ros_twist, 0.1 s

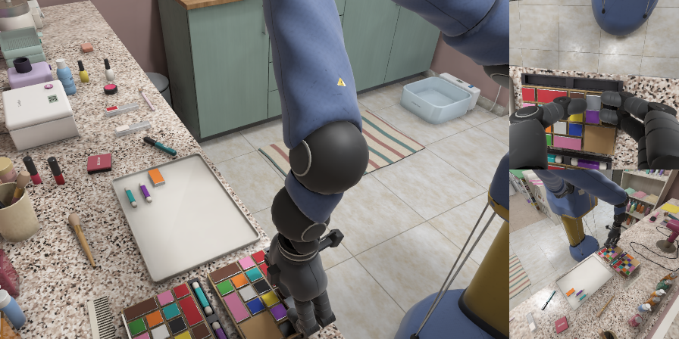R 637 -308 25, -11 -7 -99, 24 97 -9, 18, tips 0 -22 159, 15 19 160, -15 19 161. Base. Camera 966 -56 667, -53 -56 -64, -73 68 0

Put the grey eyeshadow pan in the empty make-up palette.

twist: {linear: {x: 0.008, y: 0.012, z: -0.006}, angular: {x: 0.00, y: 0.00, z: 0.00}}
gripper: {position: 0.003}
thumb: {thumb_x: 0.000, thumb_y: 0.000, thumb_z: 0.000}
index: {index_x: 0.000, index_y: 0.000, index_z: 0.000}
middle: {middle_x: 0.000, middle_y: 0.000, middle_z: 0.000}
cmd_vel: {linear: {x: 0.000, y: 0.000}, angular: {z: 0.00}}
